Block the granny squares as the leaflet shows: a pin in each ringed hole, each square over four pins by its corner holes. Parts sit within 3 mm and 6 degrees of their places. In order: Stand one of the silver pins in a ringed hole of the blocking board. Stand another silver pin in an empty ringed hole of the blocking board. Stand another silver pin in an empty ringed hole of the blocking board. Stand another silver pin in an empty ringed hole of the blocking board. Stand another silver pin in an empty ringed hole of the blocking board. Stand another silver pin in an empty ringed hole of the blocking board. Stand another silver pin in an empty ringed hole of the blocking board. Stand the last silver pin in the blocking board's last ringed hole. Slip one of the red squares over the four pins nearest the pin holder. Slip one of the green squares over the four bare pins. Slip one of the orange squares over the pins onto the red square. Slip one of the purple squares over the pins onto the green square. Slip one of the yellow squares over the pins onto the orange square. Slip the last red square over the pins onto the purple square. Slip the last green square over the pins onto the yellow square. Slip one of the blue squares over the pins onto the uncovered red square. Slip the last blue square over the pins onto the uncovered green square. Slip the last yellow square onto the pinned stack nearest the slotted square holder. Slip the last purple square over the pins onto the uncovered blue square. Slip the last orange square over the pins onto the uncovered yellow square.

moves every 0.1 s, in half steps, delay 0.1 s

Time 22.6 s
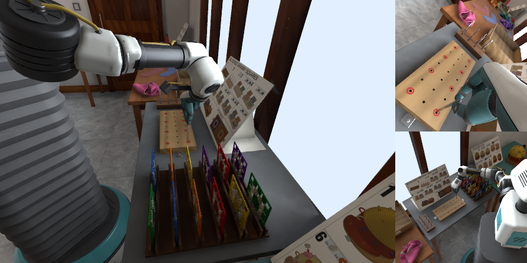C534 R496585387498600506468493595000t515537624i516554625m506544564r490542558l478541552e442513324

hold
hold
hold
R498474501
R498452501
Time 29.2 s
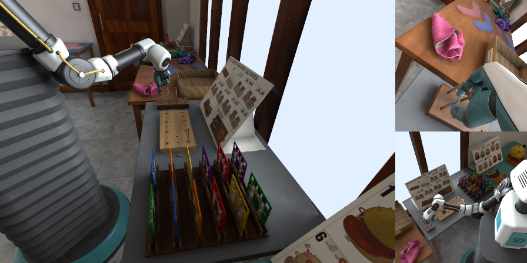C534 R457591469499600506485494599007t515531624i516563625m506543574r490540566l479539560e407544388

R497496499500500500500
Rt500504500i500495500
hold
Rt500504500i501495500
Rt500504500i501495500
Ri501495500
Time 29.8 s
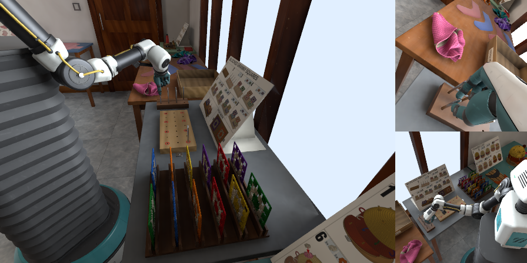C534 R457591469499600506485493599002t515534624i516558626m506543574r490540566l479539560e407545388

Rt499503500i500495500
Rt500501500i500498499
R497498499t501505498i501494497m500500498r500501498l500500499
Rt501507498i501493497m500500497r500500497l500500497
Rt501508498i501493498m500500497r500500497
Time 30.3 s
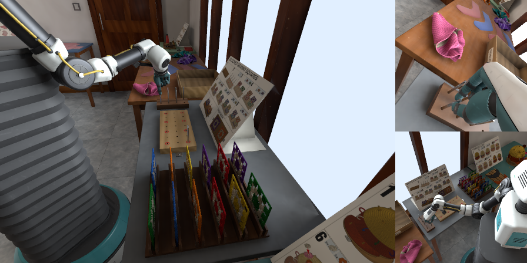C534 R457591469499600506485493599000t515536624i516554625m506543574r490540566l479539559e407545388

Rm500500497r500500497l501500497
Rm500500497r500500497
Rm500500497r500500497l501501498
R497492499m500500497r500500497l500500498
R497470499
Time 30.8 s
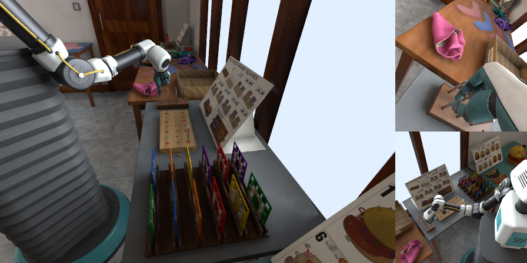C534 R457591469499600506485493599000t515538624i516554626m507544569r490540561l479539555e407545388

R499446498m500500497r500501498l500501498
R502428483500508500500
R507426459500520500500
R515448422500540500500m500501499r499502499
R523476392500556500500
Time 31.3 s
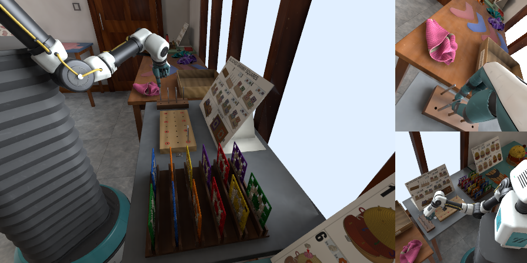C534 R458578466499600507491493599000t515538624i516554626m507544565r490541558l479541553e407546384

R525494375498564501500
R526498372498566501500
R526500372500568500500
R526500372499568498500
R527500374499568498500
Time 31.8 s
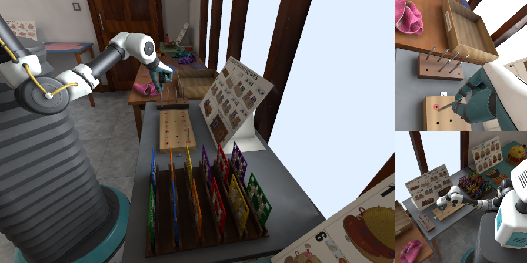C534 R465576435502600506545493589000t515538624i516554626m507545564r490542557l479541552e404550352

R529500373498568501500
R529500373498566501500
R530500375497566499500
R527500383499564498500
R524500394499558498500
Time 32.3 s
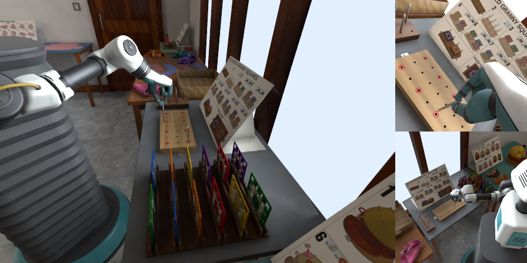C534 R472576401505600504587494549000t515538624i516554626m507545564r490542557l479541552e408536319

R519500420497544499500
R515498445498532501500
R508498474
hold
R498498501497502499500
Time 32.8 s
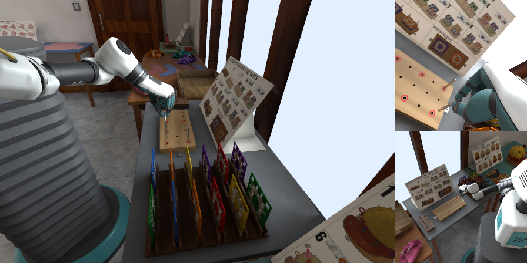C534 R477576383506600502599494516000t515538624i516554626m507545564r490542557l479541552e418517304

R499498503
hold
hold
hold
hold
hold
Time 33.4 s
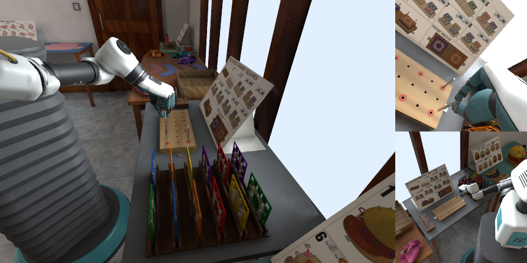C534 R477576382506600501599494515000t515538624i516554626m507545564r490542557l479541552e417518304

R500500504
hold
hold
hold
R500516504
R500536507
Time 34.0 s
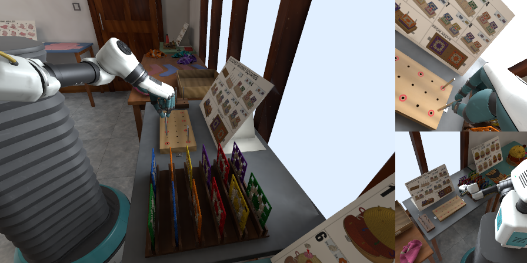C534 R477576382506600501599494515000t515538624i516554626m507545564r490542557l479541552e417519305

R497542506
R497534506
R498524504
R499516503
R501506502
